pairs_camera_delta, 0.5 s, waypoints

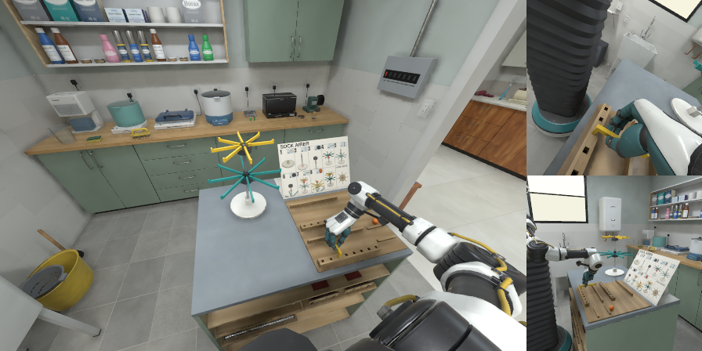R 284 271 684, 5 90 43, -97 15 -19, 4, tips 15 38 125, 23 57 125, 7 56 126, -10 40 62, -21 39 55. Base. Camera 692, 0 -80 -60

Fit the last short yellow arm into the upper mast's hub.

position x=-33 y=-71 z=-1 rotation rx=-0.9 ry=+12.8 rz=+7.1 grip=-4 thumb thumb_x=+0 thumb_y=+9 thumb_z=-3 index index_x=-1 index_y=-4 index_z=-1 middle middle_x=+0 middle_y=-5 middle_z=-2 ring ring_x=+0 ring_y=+0 ring_z=-3 little little_x=+0 little_y=+1 little_z=-2 | base forward=+0 left=+0 turn_left=+0.0
